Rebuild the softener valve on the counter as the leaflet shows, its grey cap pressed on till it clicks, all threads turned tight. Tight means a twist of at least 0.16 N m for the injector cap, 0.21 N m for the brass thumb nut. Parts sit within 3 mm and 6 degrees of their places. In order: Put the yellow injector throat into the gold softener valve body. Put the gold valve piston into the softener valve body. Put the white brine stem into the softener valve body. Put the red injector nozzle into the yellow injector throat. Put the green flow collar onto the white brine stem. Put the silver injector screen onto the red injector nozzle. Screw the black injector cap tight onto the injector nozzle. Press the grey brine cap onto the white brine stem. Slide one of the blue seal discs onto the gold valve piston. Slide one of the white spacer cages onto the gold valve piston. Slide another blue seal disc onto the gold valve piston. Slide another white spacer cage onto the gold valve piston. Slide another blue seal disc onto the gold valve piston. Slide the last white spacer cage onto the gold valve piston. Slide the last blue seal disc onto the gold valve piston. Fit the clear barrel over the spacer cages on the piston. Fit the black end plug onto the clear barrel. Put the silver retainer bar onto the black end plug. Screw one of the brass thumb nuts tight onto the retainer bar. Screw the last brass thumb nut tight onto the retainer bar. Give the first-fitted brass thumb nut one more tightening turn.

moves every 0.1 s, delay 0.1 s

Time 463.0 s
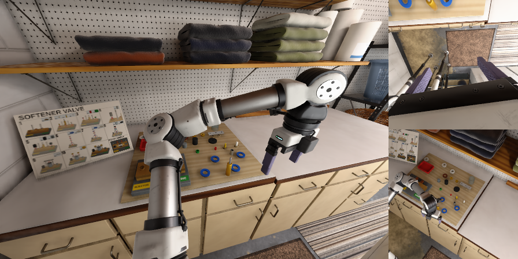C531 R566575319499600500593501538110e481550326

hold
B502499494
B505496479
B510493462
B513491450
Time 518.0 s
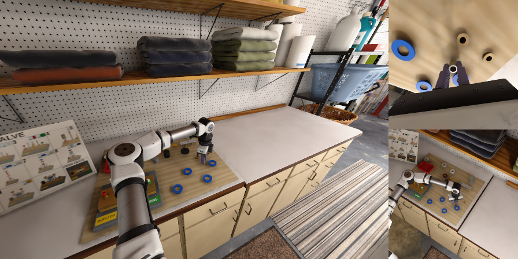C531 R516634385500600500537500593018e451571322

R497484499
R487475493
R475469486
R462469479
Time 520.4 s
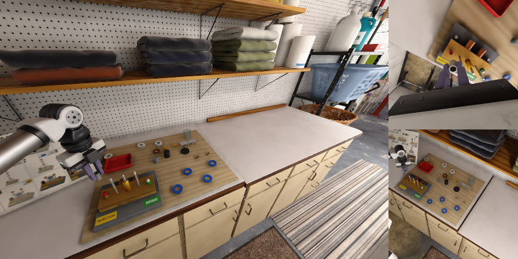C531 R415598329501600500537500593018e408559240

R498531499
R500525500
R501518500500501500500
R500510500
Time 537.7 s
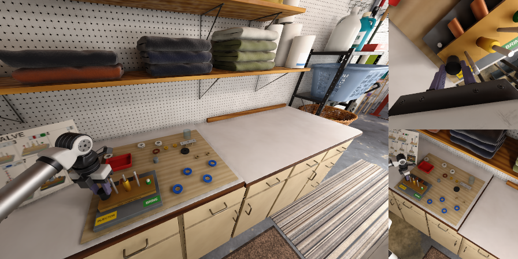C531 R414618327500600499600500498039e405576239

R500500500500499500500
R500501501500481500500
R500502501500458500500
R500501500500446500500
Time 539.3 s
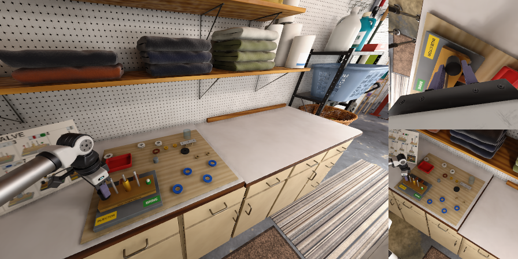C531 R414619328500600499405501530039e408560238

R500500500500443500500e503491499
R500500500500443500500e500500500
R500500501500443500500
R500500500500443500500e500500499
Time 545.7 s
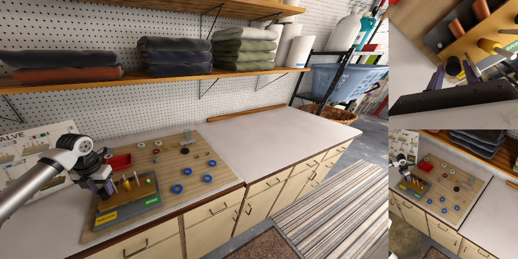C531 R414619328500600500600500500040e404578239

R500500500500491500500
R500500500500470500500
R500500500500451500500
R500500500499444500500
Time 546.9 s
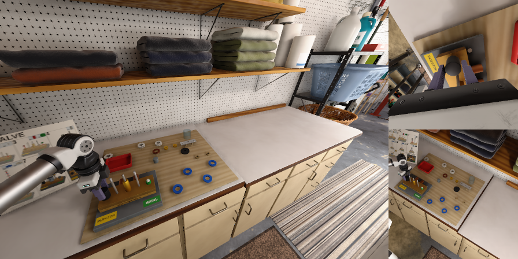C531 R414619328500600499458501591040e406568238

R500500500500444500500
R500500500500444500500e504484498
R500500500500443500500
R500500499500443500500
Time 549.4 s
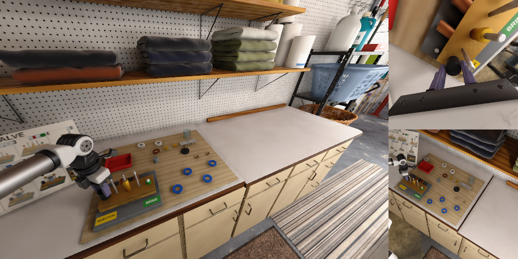C531 R414619328500600500595500468035e410553237

R500500500500518500500e497509500
R500500500500539500500
R500500500500550500500
R500500500500553500500
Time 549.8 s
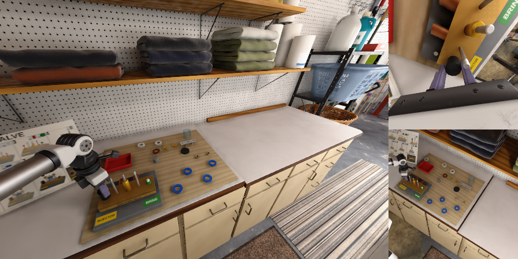C531 R414619328500600500582500443035e409556237

R500500500500553500500
R500500500500553500500e495516501
R500500500500553500500
R500500500500553500500
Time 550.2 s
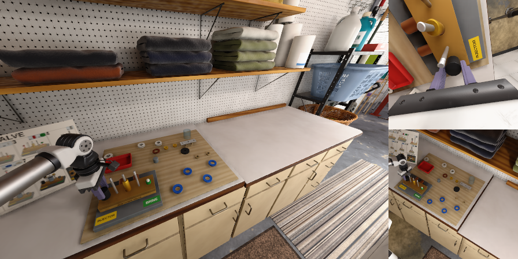C531 R414620328500600499507499400035e407564237

R500500500500553500500
R500500500500553500500
R500500500500553500500
R500500500500553500500e497515502
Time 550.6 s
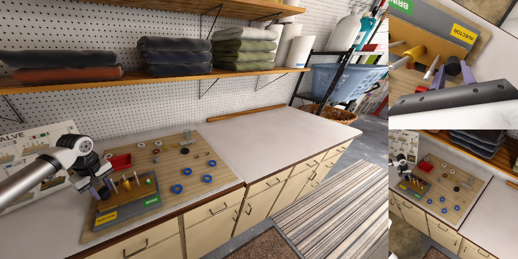C531 R414620327500600499441500419035e406567238

R500500500500553500500
R500500500500553500500
R500500500500553500500
R500500500500553500500
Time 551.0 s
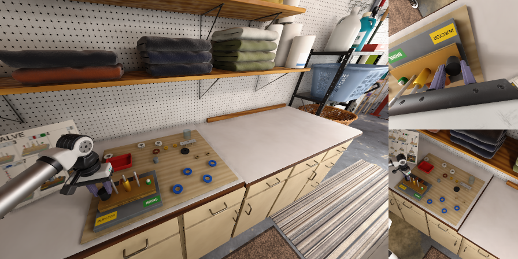C531 R414620327500600499401500485035e405573238

R500500500500553500500
R501500500500553500500
R501500500500553500500e500499499
R501500500500553500500e501494499
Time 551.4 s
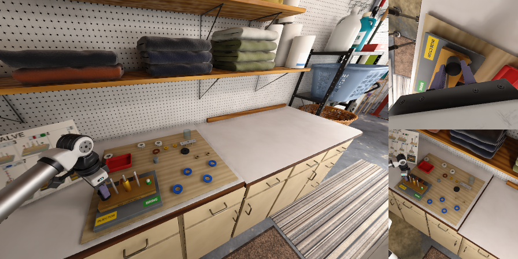C531 R414620327500600499420500560035e405576239

R501500500500553500500
R501500500500553500500
R501500500500553499500
R501500500500553499500e500500501
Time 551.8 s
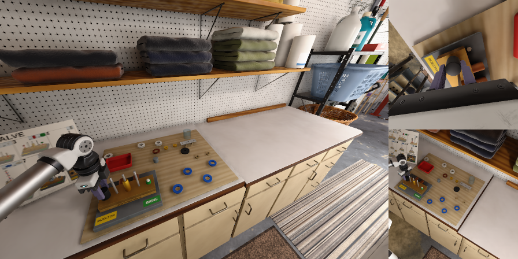C531 R414619327500600499487501599035e405575239

R501500500500553500500e501492498
R501500500500553500500
R501500500500553500500
R501500500500554500500
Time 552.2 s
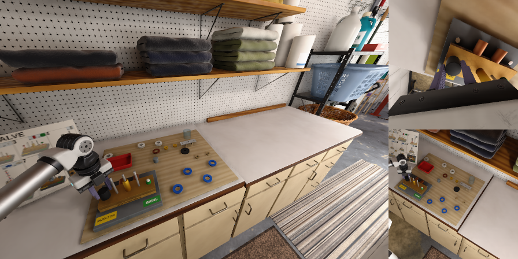C531 R414619328500600499561501579035e405575239

R501500500500554499500
R501500500500552499500
R501500500500535500500
R501500500500514500500
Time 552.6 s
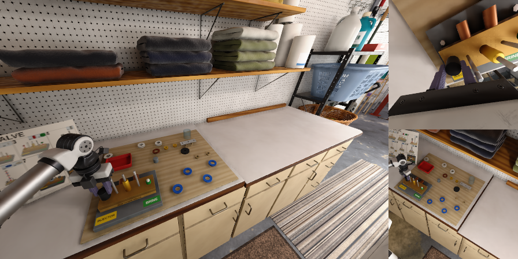C531 R414619328500600499600500505035e405578239

hold
hold
R500500500500500499510
R500500500500500499505
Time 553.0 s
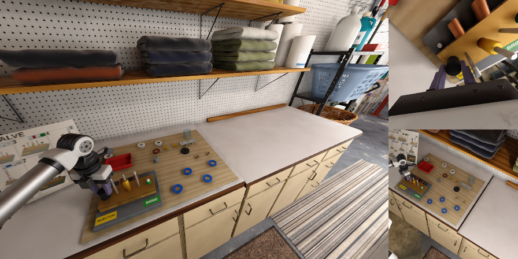C531 R414620328500600499600500499035e405578239

hold
R501500500500499500500
hold
hold
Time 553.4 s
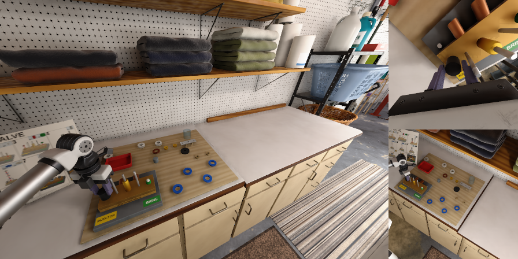C531 R414619328500600499600500499045e404578239

R499500500500491500500
R499500499500469500500
R499500501500450500500
R499501503500442499500
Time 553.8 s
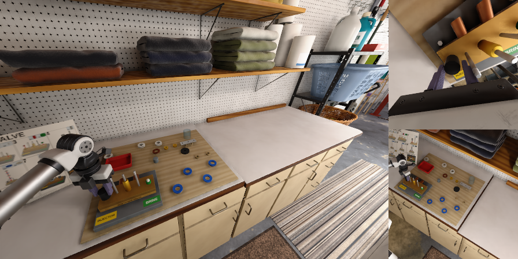C531 R414619327500600499598500519040e404578239

R500501501500441500500
R501499499500441500500
R501499500500441500500
R500500500500442500500
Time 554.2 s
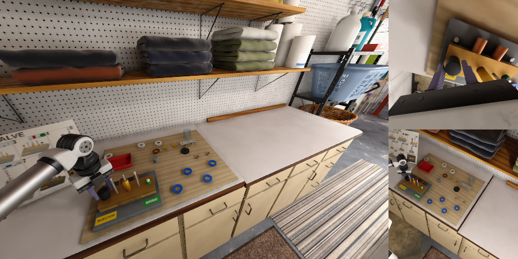C531 R414620328500600499549500587040e405574238

R500500500500442500500
R500500500500442500500
R500500500500442500500
R500500500500442500500
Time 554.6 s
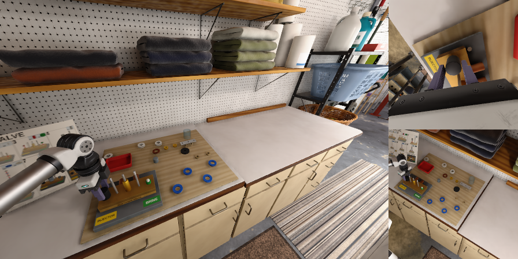C531 R414620328500600499465501593040e406569238

R499500500500450500500
R499500500500473500500
R500500499500492500500
hold
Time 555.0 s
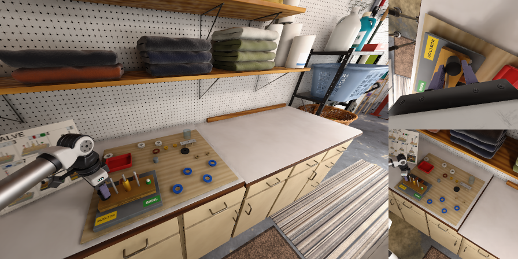C531 R414620328500600499414501551040e407565238

hold
R500500501501500500481
hold
R500500500
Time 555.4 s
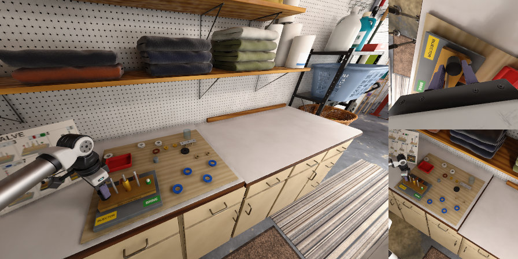C531 R414620327500600499414500550040e407565237

hold
R501500499500507500500
R501500499499524500500
R501500499499537500500
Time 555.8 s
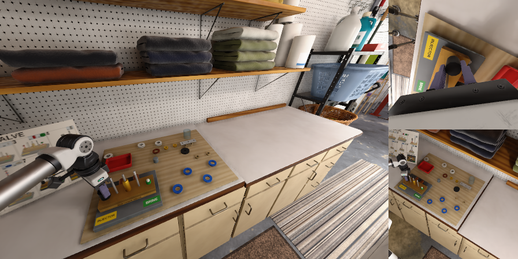C531 R414620327500600500415500553035e407565237

R501500499500539500500
R500500499500537500500
R500500499499536500500
R501500500500535500500
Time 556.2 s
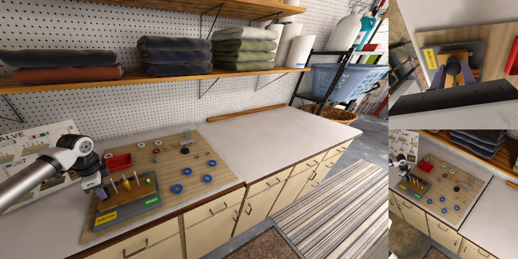C531 R414620327500600500455500589035e406568237

R501500500500535500500
R501500500500532500500
R500500500500487500500
hold
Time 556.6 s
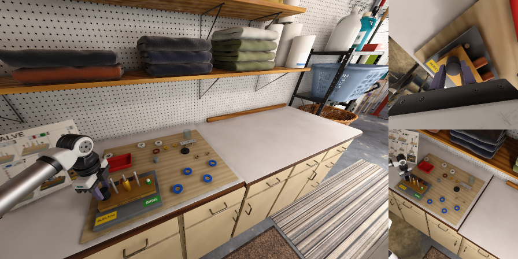C531 R414620328500600500502500600035e405571238

hold
hold
hold
R500500500500505500500
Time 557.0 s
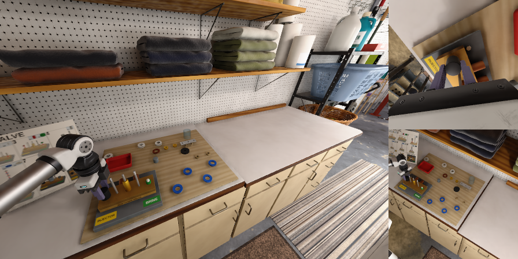C531 R414620328500600500481500598035e406570238

R500500500500510500500
R500500500500508500500
hold
hold
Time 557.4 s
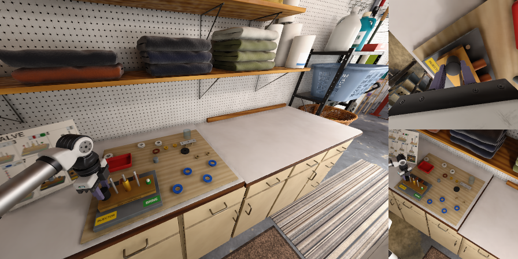C531 R414620328500600500489500599035e406570238

R500500500500511500500
R500500500500519500500
R500500500500514500500
R500500500500506500500
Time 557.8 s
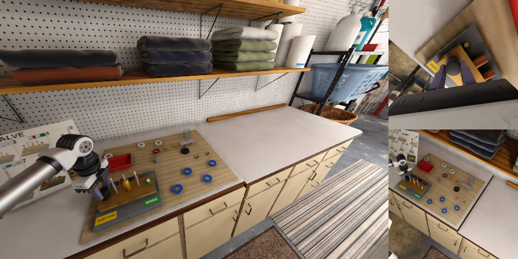C531 R414620328500600500505500600035e405571238

hold
hold
R500500500500502500510
R500500500500502500505
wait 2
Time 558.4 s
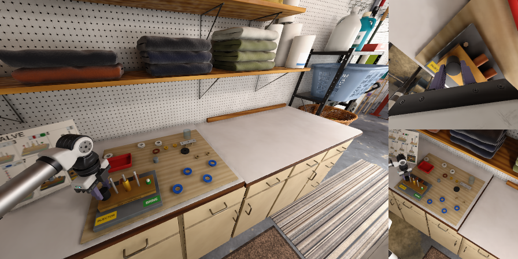C531 R414620328500600500507500600035e405571238

hold
hold
hold
hold
R500492500
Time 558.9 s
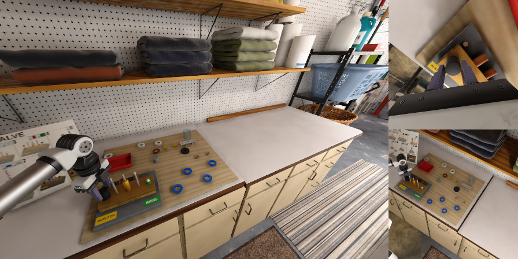C531 R414620328500600500508500600040e405571238

R500483500
R500470500
R500459500
R500454500
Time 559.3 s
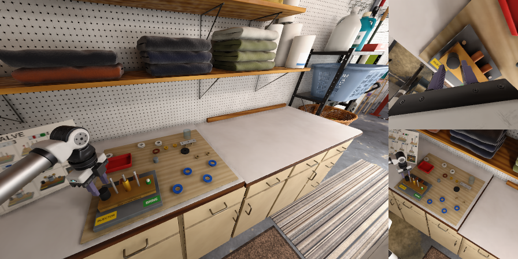C531 R414610327500600500509500600040e406568238

R501457503500500500511
R508467516500502500500
R515479531500504500500
R523492544500506500500
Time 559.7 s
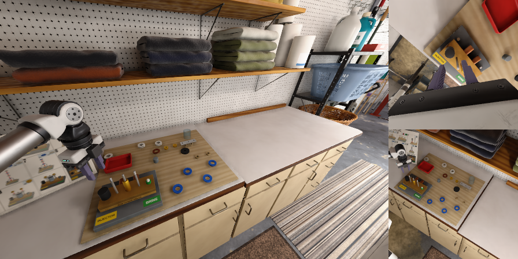C531 R417594332500600500511500599040e408559243

R527503551500507500500
R527516552500507501500
R525527550500507501500
R524536547500507500500
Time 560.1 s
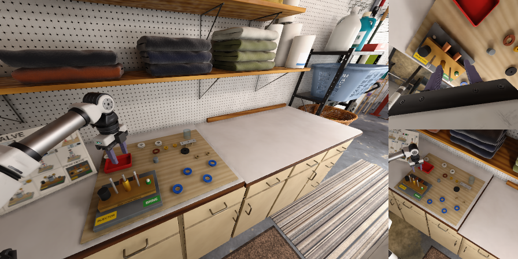C531 R428597353500600499520501598051e411558264

R523539545500507500500
R524538545501506500500
R525535546501506500500
R523531545501507500500
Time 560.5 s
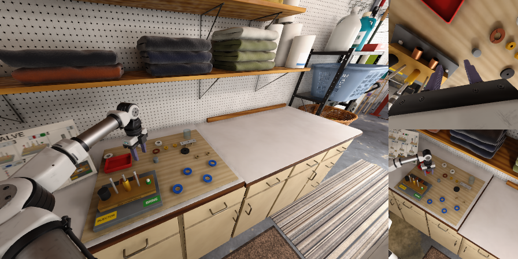C531 R440614376500600499531501595051e418567289

R521527541501506501500
R515520529501504501500
R509513517
R503507508501501500500
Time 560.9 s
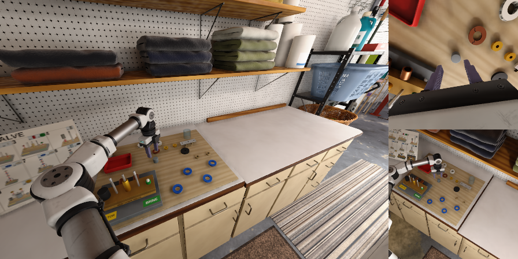C531 R446622389500600500537501593051e426571301

hold
hold
hold
hold
R500505500
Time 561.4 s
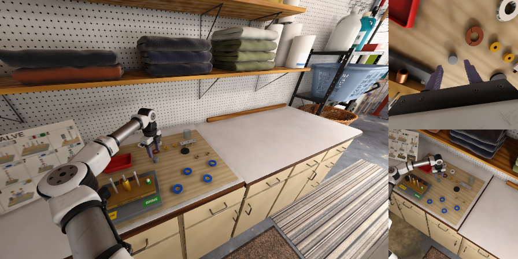C531 R447623389500600500538500593051e426572301

R500512499
R501520499
R501524500
R501521500
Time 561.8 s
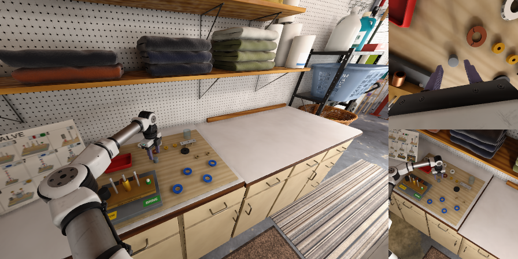C531 R447629389500600500538500593051e425576301

R500515499
R500507500
hold
R500500500
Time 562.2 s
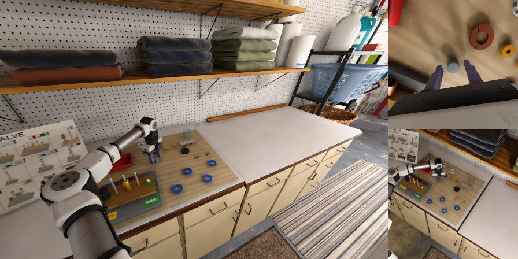C531 R447635389500600500538500593051e425577301

hold
R500500500499500500463
hold
hold
hold
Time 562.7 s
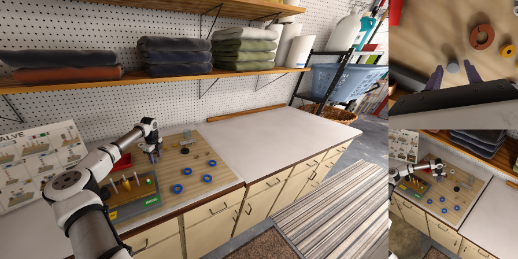C531 R447635389500600499538501593051e425577302

hold
hold
hold
hold
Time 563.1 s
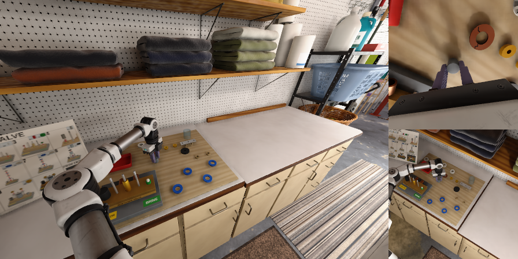C531 R447635389500600499538501593028e425577302

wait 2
R500492500
R500483497
R501471486
R503463472
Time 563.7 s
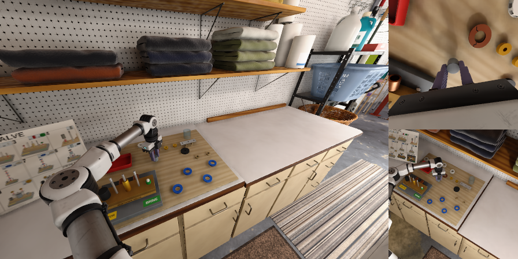C531 R447630388500600499538501593028e425576301

R504460459
R505461450500500499500
R505462446
R505463445
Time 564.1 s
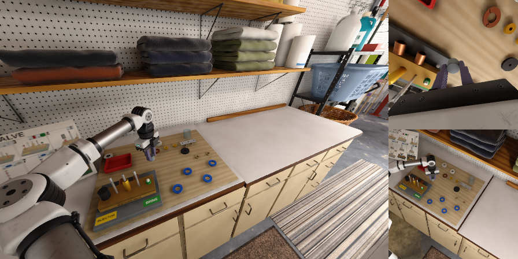C531 R449613370500600501538500593028e418567288

R505465447
R505468451
R504479463
R503493476
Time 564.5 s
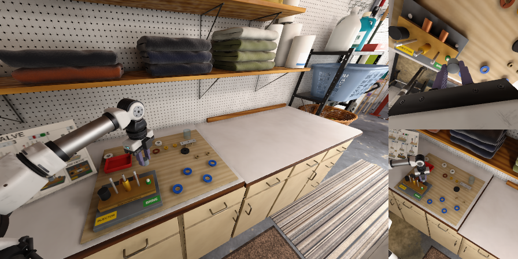C531 R451599348500600500538500593028e412559270

R502512488
R501525495
R500531498
R500530500
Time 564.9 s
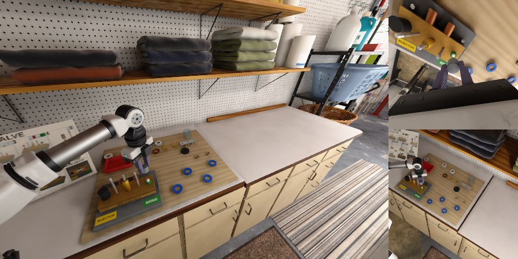C531 R451605343500600499538501593028e410560264

R500526500
R500519500
R500511499
hold
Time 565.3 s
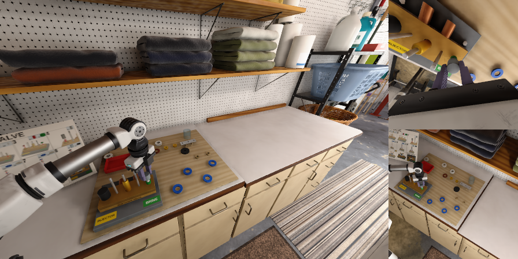C531 R451615343500600499538501593028e409566264

hold
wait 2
R501501501
R501503501
R501505501
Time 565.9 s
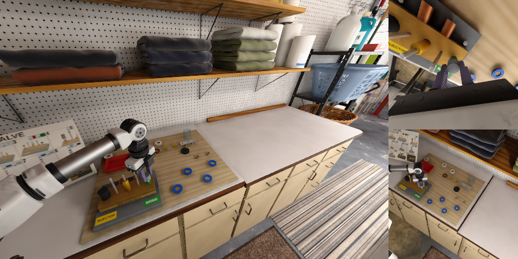C531 R452616343500600499538501593028e408566264

R500506500
R500506500
R500505500
R500505500
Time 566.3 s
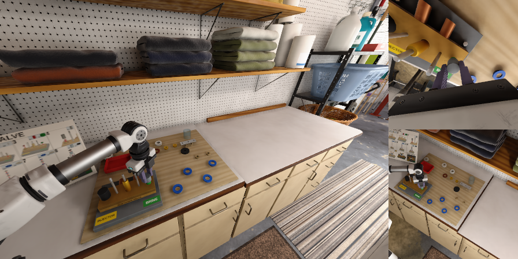C531 R452618343500600499538501593028e408567264

R499506500
R499506499
R500506499
R500505500
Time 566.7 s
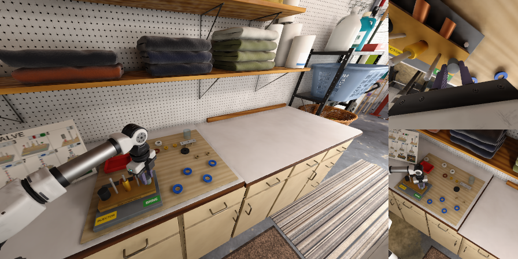C531 R452621343500600499538501593028e408568264

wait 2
R500502500
R500503500
R500505500
R500506500
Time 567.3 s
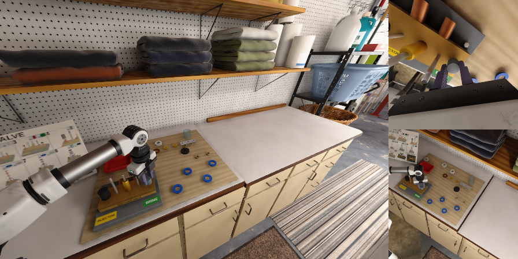C531 R452622343500600500538500593028e408569264

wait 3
R499504499
R499502499
R499500499
R499499499
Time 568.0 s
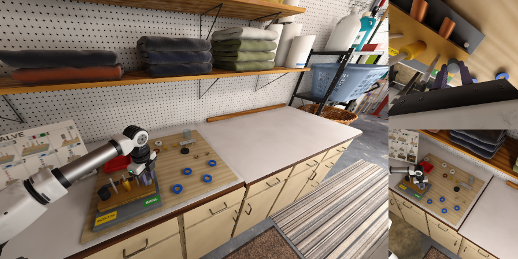C531 R452622343500600499538501593028e408569264

hold
hold
hold
R500500500
hold
hold
hold
R500500499500500500510
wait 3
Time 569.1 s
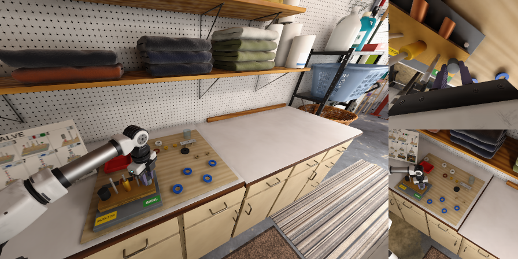C531 R452622343500600499538501593028e408569264

hold
hold
R500500501
hold
hold
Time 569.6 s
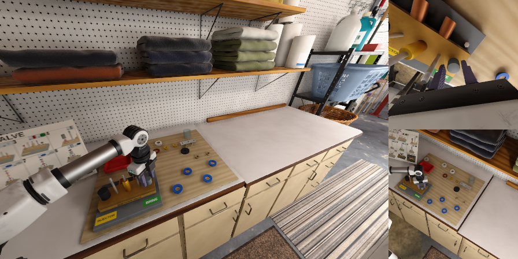C531 R452622343500600499538501593038e408569264

R499492500
R499483500
R499471500
R499462500
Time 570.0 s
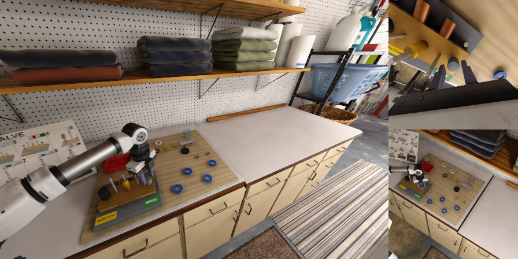C531 R452619343500600499538501593038e408567264

R500459500
R503463500500500500530
R514477503
R527494507
